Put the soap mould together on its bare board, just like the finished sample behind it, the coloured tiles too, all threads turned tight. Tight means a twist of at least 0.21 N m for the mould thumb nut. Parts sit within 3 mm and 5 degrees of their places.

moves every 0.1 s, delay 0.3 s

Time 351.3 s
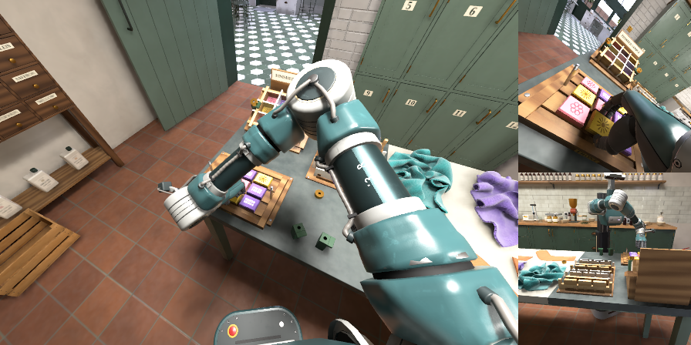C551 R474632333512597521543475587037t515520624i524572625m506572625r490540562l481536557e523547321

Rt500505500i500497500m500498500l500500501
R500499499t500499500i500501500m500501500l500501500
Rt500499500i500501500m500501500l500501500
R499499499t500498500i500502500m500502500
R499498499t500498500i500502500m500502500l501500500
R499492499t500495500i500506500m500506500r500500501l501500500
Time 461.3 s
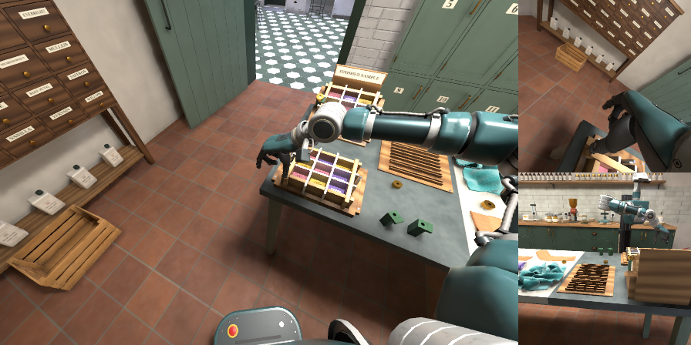C551 R506615346494600498410496544060t515496625i519600625m505542585r490540566l479539559e600550296

Rt500502501i499498501
R504499497500497500500t501511501i500486502
R513498493500494500500t501516501i500482502
R526497489500489500500t500513501i500485501
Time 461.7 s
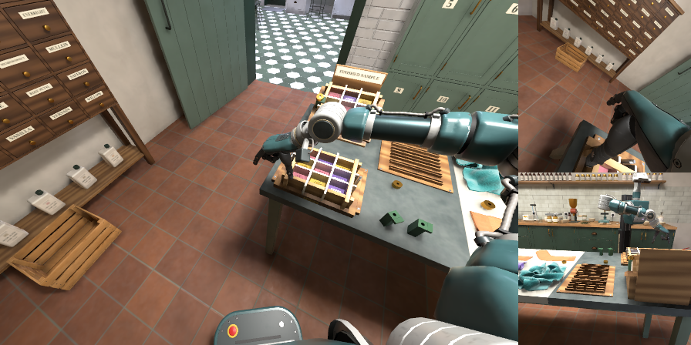C551 R506615346494600498410496544071t515488623i515606624m506543575r490540566l479539559e600550296

R537496484500484499500i500489500
R543495482500481499500t500502499i500489500
R545495481500480500500t500501498i500489500
R545497481500480500500t500507499i500495500
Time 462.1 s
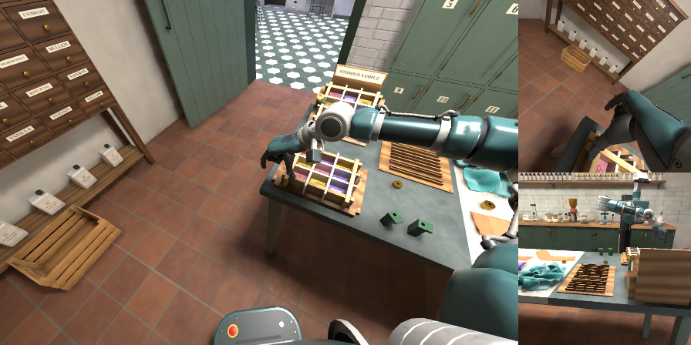C551 R514614343495600498406496534047t515503627i515588626m506543574r490540566l479539559e606553289

R546498481500479500500t500510500i500495500
R546498482500479499500t500511500e511501477
R546498482500479499500t500505500i500499500
R546499482500480499500t500505500i500492499m500500499
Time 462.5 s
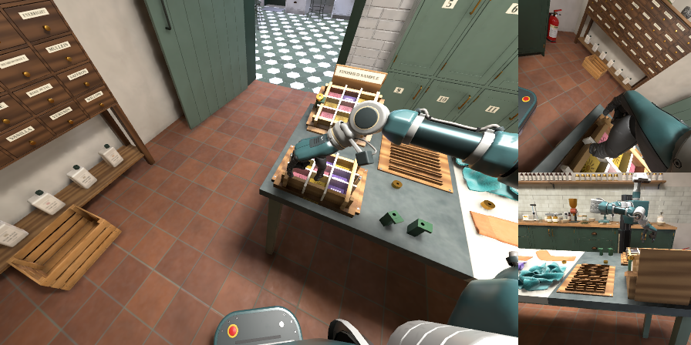C551 R532613336496600498400496508038t515507625i515577626m506543574r490540566l479539559e613556277

R547501481500480499500t500501500i500499500m499500500
R547501481500480499500t500504500
R546501481500479499500m500500501
R546503481500479499500
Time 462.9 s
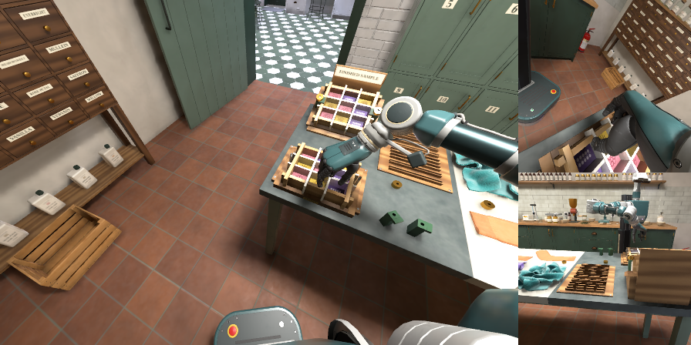C551 R551613330497600498402497480027t515516625i515572625m506543574r490540566l479539559e617557268

R547504482500480499500
R547505482500480499500
R547505482500480499500
R547507481500480499500
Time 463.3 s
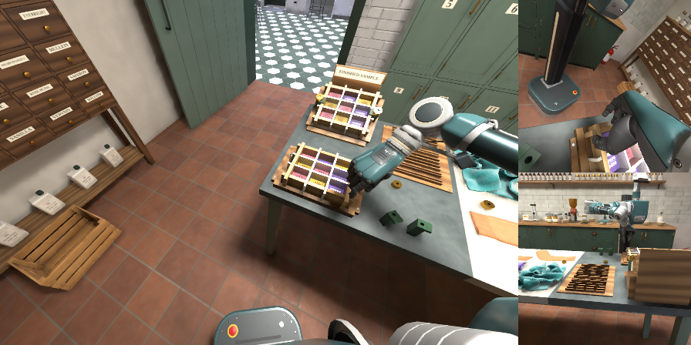C551 R573614322498600499414498450025t515519625i515574626m506543575r490540566l479539559e619558262

R547507481500480499500
R545508482500480499500
R541508483500482499500
R533510486500485499500
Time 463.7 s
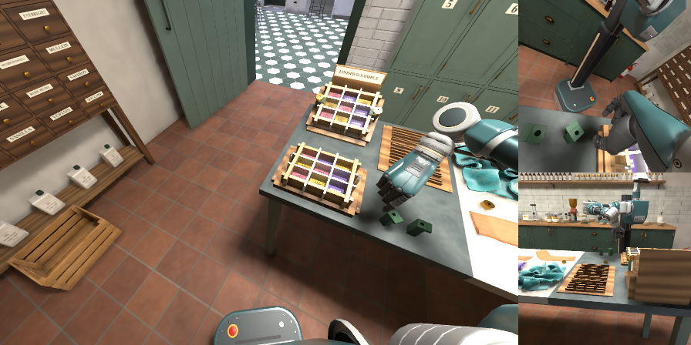C551 R590616316498600500428499431025t515519625i515574626m506543575r490540566l479539559e620559257

R523511491500490499500
R513509495500494498500
R505505497
hold
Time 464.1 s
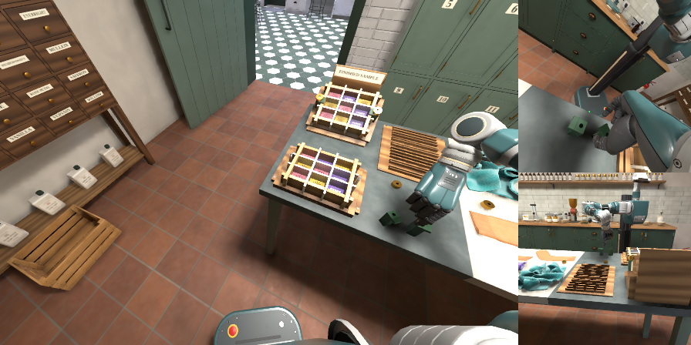C551 R606621310499600500447499415025t515519625i515574626m506543575r490540566l479539559e621559254

hold
R500500499500500500500
hold
hold
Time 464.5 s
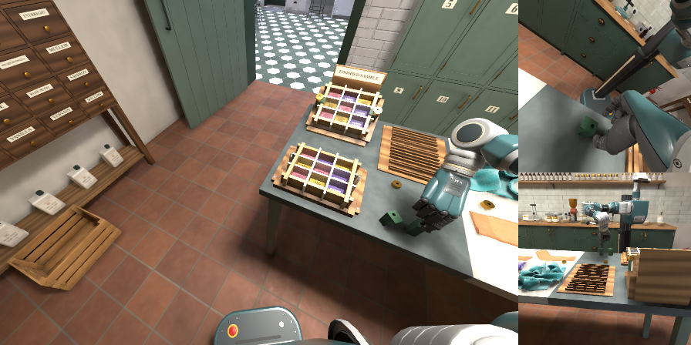C551 R607622309500600500449500414025t515519625i515574626m506543575r490540566l479539559e621559254

hold
R500505500
R501512500
R501516500
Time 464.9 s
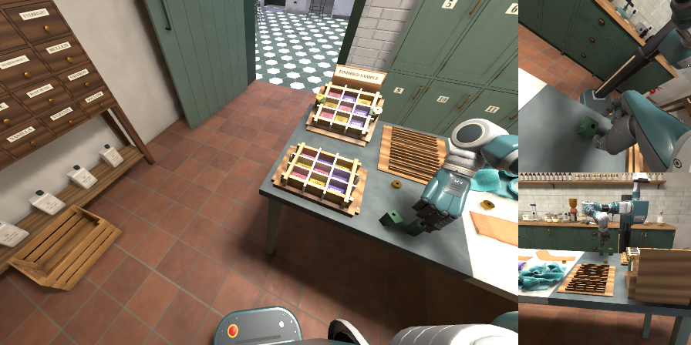C551 R608623309500600500449500414025t515519625i515574626m506543575r490540566l479539559e621559254

R500515500
R499511499
R499507499
hold
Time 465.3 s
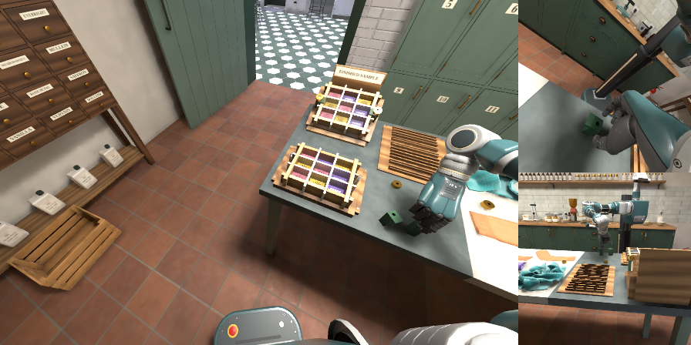C551 R608629310500600500449500414025t515519625i515574626m506543575r490540566l479539559e620560255

hold
hold
R499500499t500506500i500494500
hold
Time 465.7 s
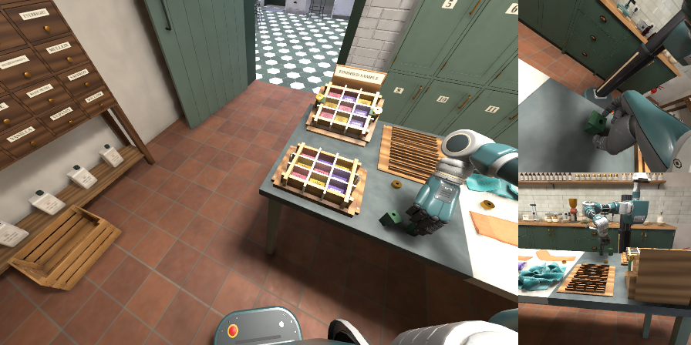C551 R608630310500600500449500414024t515519625i515574626m506543575r490540566l479539559e620560256

Ri500494500
Rt500505500i500494500
Rt500505500i500494500
Rt500505500i500494500
Rt500504499i500494499
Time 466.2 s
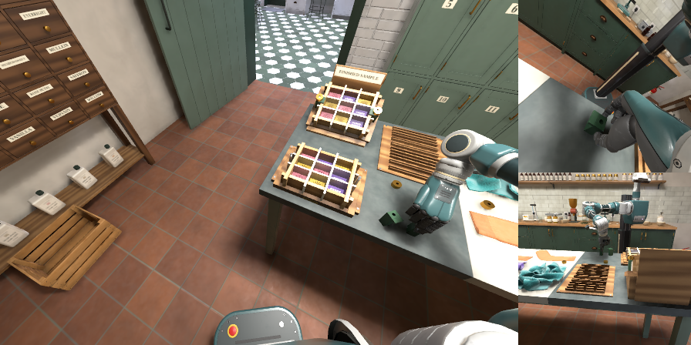C551 R608630310500600500449500414015t515525625i515568626m506543575r490540566l479539559e620560256

Rt501513496i502486495m500500497r500500498l500501498
Rt502522492i504477491r500500497l501500497
Rt502525491i504476490m500500497l501500497
Rt502526491i504477491m500500497r500500497l501501498
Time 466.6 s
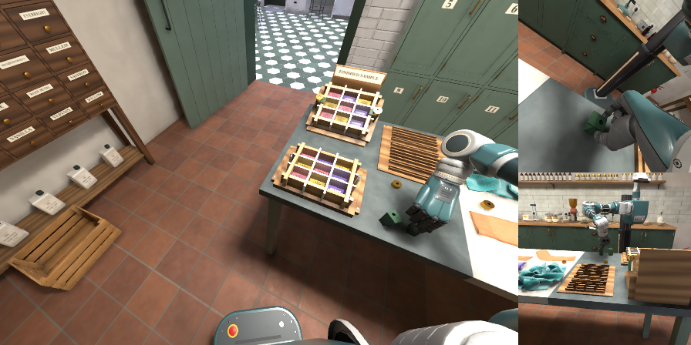C551 R608630310500600500449500414013t515526625i515565626m506543574r490540566l479539559e620560256

Rt502525492m500500497r500500497l501500498
Rm500500497l500500498
Rl501498500
Rt504525492
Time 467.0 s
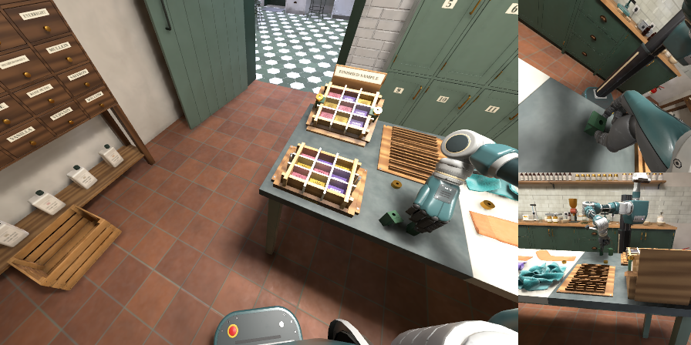C551 R608631310500600500449500414011t515527624i517564625m506544570r490540562l479540556e620560256

hold
Rl502499502
Rt505524492
Rl501499502
hold
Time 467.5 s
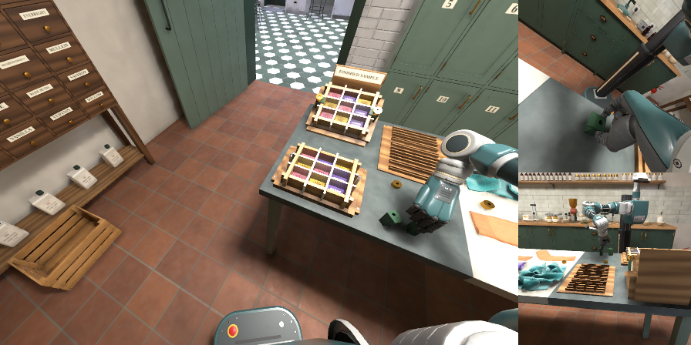C551 R608631310500600500449500414011t514528624i518564625m506543568r491540561l480538556e620560256

hold
hold
hold
R499489499
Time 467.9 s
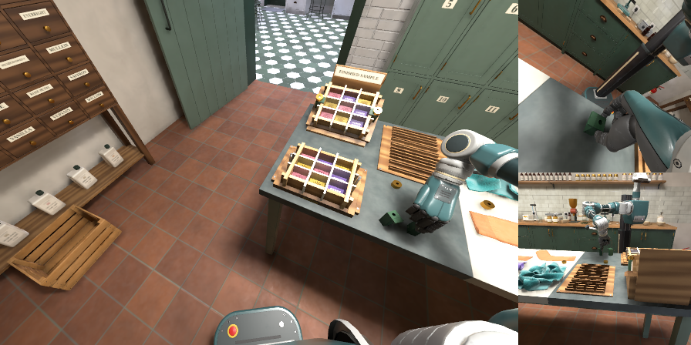C551 R608631310500600500449500414011t515527624i518564625m506543568r491540561l480537557e620560256

R497477500
R493462503
R487455507
R479458514
R470467520500499500500
